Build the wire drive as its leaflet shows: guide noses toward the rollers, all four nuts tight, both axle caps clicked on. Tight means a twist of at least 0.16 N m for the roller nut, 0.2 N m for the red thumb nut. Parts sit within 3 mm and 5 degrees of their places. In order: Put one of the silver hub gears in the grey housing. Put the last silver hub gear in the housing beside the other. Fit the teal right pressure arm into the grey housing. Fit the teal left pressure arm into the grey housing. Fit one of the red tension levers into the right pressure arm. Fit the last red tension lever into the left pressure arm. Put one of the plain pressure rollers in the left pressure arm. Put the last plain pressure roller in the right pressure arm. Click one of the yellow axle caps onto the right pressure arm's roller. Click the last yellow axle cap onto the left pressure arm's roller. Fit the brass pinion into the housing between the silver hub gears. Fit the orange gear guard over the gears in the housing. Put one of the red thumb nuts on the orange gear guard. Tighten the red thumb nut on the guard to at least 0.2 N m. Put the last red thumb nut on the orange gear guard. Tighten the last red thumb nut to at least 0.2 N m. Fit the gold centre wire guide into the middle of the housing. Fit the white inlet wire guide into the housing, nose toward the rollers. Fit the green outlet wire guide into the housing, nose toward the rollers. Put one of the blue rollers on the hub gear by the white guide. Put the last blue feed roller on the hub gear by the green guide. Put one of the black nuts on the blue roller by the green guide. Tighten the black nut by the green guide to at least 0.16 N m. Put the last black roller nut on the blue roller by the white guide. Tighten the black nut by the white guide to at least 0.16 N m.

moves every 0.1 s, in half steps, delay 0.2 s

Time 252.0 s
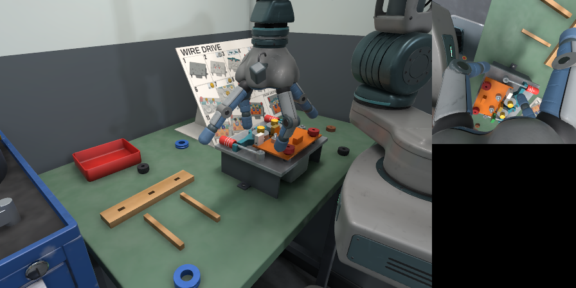C527 R521556365501600500441500581081t500453658i624500638m500552658r376500638e580460387

R453530422500420500500t500506500m500488500
R451530423498420501500t500504499i500500501m500495499
R451530423498420501500t500509498i498500502m500491497r503500502
R451532423498420501500t500503499i500500501m500495498r501500500e433524449
R451536423498420501500t500499500m500499500r499500499
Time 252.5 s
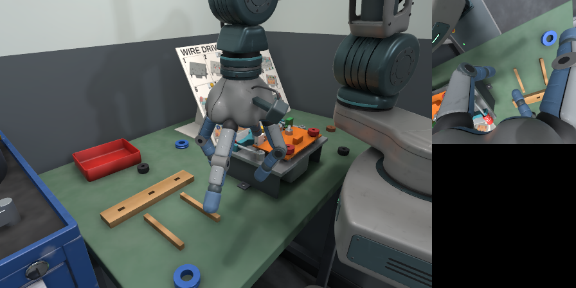C527 R510564347501600500404501529055t500464658i624500638m500538658r376500638e563462378

R454538424498422501500i501500499
R453538425498422501500
R456536430498426501500t500499501
R463530440500436503500
R471522454500452503500
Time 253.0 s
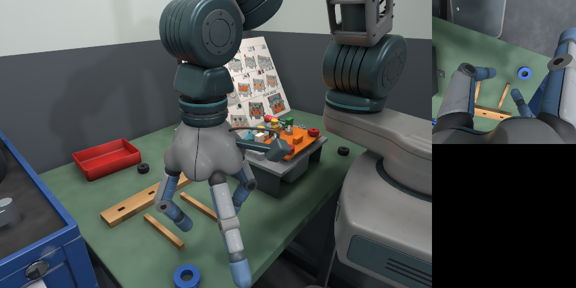C527 R497573327501600500409501458050t500466657i624500638m500535657r375500638e545469364

R481514469500470500500
R490508485500484500500
hold
R499500498498498501500
R500500500
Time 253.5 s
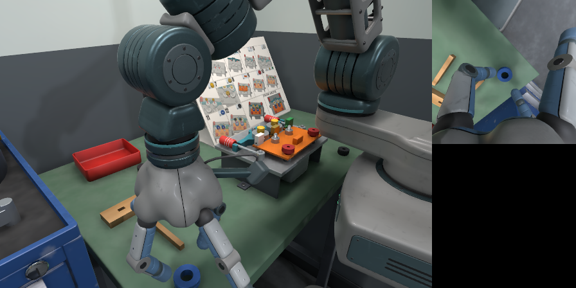C527 R490578316501600500432501427051t500465658i624500638m500535657r375500638e536474355

hold
hold
hold
R502512499
R502526499
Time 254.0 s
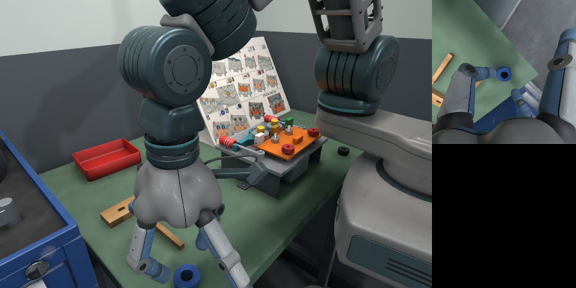C527 R490578316500600500432500426051t500465658i624500638m500535657r375500638e536474355

R502534499
R501534502
R501530502
R500524500t500506500m500496501
R500514500
